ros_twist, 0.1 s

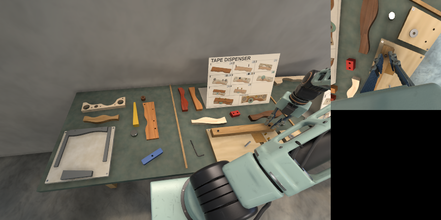R 323 -464 76, 0 0 -100, -80 -60 0, 21. Base. Camera -5 127 680, 62 -7 -78, -11 -99 0

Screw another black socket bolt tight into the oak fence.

twist: {linear: {x: 0.000, y: 0.000, z: 0.000}, angular: {x: 0.00, y: 0.00, z: 0.00}}
gripper: {position: 0.021}
cmd_vel: {linear: {x: 0.000, y: 0.000}, angular: {z: 0.00}}
